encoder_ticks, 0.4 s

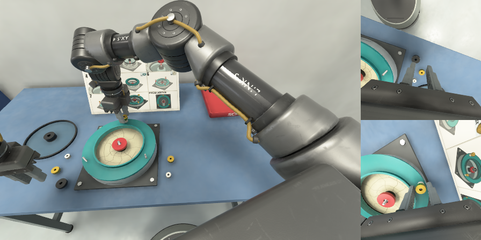R joints 106 -12 -117 57 -72 30 102, 595 17 82, 0 0 -100, 84 -54 0, 31. L joints 123 41 -122 128 -67 13 -20, 429 282 104, 0 0 -100, 22 97 0, 28. Torso joints 653. Base. Camera 123 -30 527, 62 -26 -74, -39 -92 0
3254,1914,713,2699,1228,2384,3213,31,3443,2512,656,3504,1281,2197,1820,28,653,0,0,2048

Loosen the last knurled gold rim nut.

3254,1913,712,2699,1227,2385,3212,3,3443,2512,656,3504,1281,2197,1820,28,653,0,0,2048
